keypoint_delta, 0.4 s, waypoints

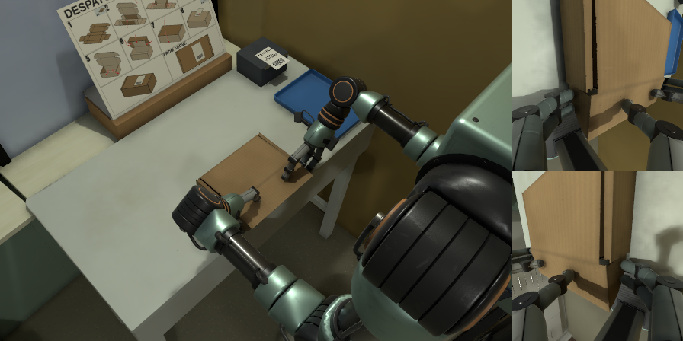R 119 867 650, -46 81 -37, 54 58 61, 66, tips 0 -42 145, 12 41 147, -12 41 146. L -3 867 528, 36 80 47, 60 -59 54, 67, tips 0 43 146, 12 -41 146, -12 -41 146. Base. Camera 926, 2 80 60, 100 -3 0

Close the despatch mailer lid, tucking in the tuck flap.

R499503500503503501498498496t500501501i500499500m500499500 L502502502497505497501499502t500499500i500501500m500501500 B500500500
